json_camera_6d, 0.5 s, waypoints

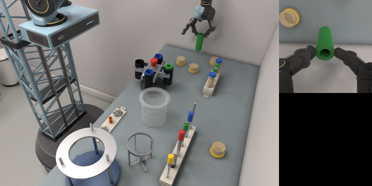R 372 -362 1313, 6 67 74, -87 -32 37, 33, tips 0 -30 176, 30 101 174, 0 26 178, -30 101 174. Base. Camera 746, 0 -76 -65
{"arm": {"position": [0.372, -0.362, 1.313], "rotation": [-0.481, 0.668, -0.568, -0.875, -0.318, 0.366], "gripper": 0.033, "thumb": [0.000, -0.030, 0.176], "index": [0.030, 0.101, 0.174], "middle": [0.000, 0.026, 0.178], "ring": [-0.030, 0.101, 0.174]}, "base": [0.000, 0.000, 0.000]}

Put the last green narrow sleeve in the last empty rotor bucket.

{"arm": {"position": [0.281, -0.362, 1.224], "rotation": [-0.597, 0.616, -0.514, -0.799, -0.398, 0.451], "gripper": 0.018, "thumb": [0.000, -0.018, 0.172], "index": [0.030, 0.097, 0.176], "middle": [0.000, 0.007, 0.172], "ring": [-0.030, 0.094, 0.177]}, "base": [0.000, 0.000, 0.000]}
